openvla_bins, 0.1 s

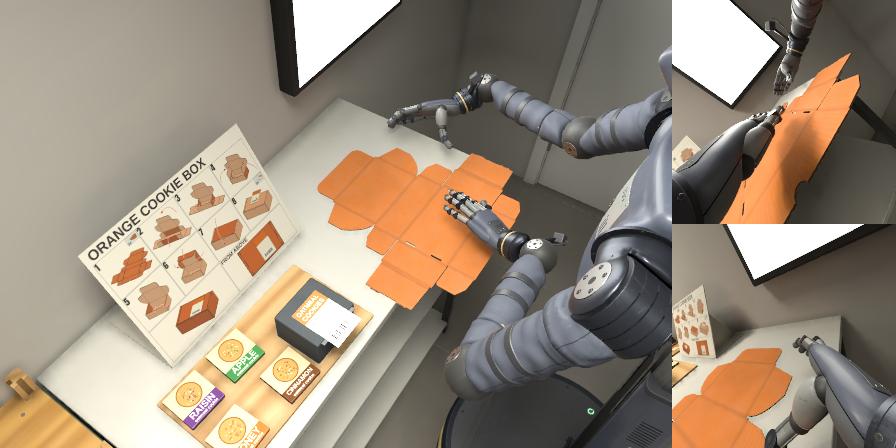R 209 -219 1549, -44 90 -7, -87 -40 30, 96, tips 15 -36 106, 21 130 107, 4 130 108, -13 131 104, -31 125 84. L 312 28 1407, -36 32 88, 36 92 -18, 28, tips 55 -104 75, 26 -141 100, 4 -154 102, -18 -145 97, -39 -122 87. Base. Camera 1962, -2 -63 -78

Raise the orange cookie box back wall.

128 128 128 128 128 128 255 128 128 128 128 128 128 128 128 128 128 128 128 128 128 128 128 134 135 128 128 129 75 128 128 128 128 128 128 128 128 128 128 128 128 128 128 128 128 128 128
